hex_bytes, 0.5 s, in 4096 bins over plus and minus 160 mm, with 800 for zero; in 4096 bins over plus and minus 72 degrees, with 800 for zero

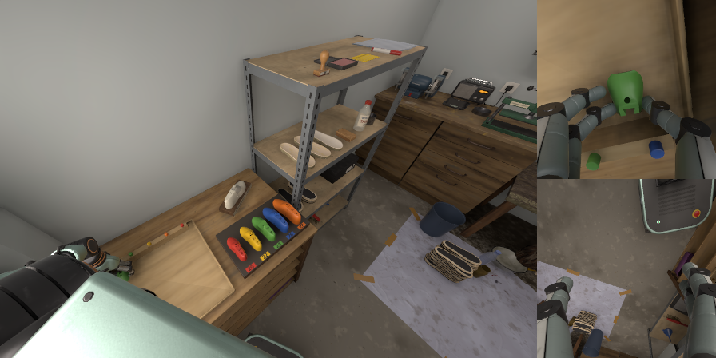R 309 743 -57, 10 99 -3, -87 10 48, 126, tips 0 -75 146, 12 74 147, -12 74 147. L -605 836 266, 2 100 1, -95 2 -31, 35, tips 0 27 146, 12 -32 147, -12 -19 146. Base. Camera 1680, 0 72 70, 100 0 0

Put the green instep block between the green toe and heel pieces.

8008008008008008000008008008008008008008008008007EF6416DF8007FE7C7D6F800800800800800800800800800800800800
